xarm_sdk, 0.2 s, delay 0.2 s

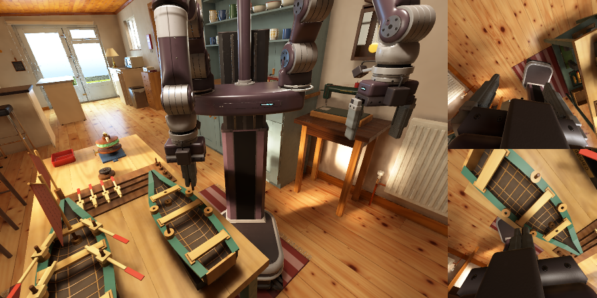R 422 -172 193, -1 -1 -100, 4 -100 1, 6. L 404 288 309, 0 0 -100, 0 -100 0, 94. Base. Camera 872 -42 519, -89 -7 -46, -4 100 -6
right.set_servo_cartesian([422.5, -172.0, 192.8, 179.5, 0.4, 2.3])
right.set_gripper_position(53)
left.set_servo_cartesian([404.1, 288.2, 309.3, -180.0, 0.1, 0.0])
left.set_gripper_position(850)
base.move(0.0, 0.0, 0.0)

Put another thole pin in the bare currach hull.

right.set_servo_cartesian([455.6, -129.4, 176.3, 180.0, -0.1, 8.3])
right.set_gripper_position(56)
left.set_servo_cartesian([404.4, 288.2, 309.2, -180.0, 0.1, 0.0])
